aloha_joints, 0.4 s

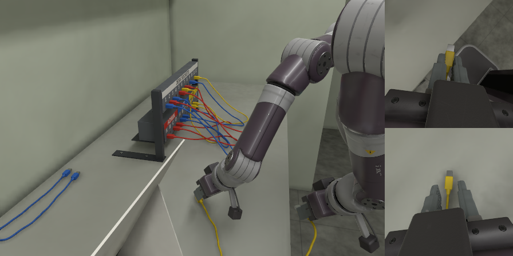R joints -52 80 5 60 126 -55 -45, 479 103 45, 48 -46 -74, -68 -73 2, 31. L joints 55 40 43 130 -71 -39 -53, 221 187 97, 35 -55 -76, -85 -53 0, 14. Torso joints 785. Base. Camera 323 793 563, 24 -88 -41, -97 -26 -1
[0.963, 0.702, 0.759, 2.260, -1.242, -0.684, -0.929, 0.14, -0.904, 1.403, 0.083, 1.044, 2.191, -0.964, -0.790, 0.33, 0.785, 0.000, 0.000, 0.000]

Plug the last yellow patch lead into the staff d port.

[0.965, 0.702, 0.759, 2.260, -1.243, -0.684, -0.929, 0.00, -0.873, 1.489, 0.070, 0.968, 2.177, -0.952, -0.807, 0.36, 0.785, 0.000, 0.000, 0.000]
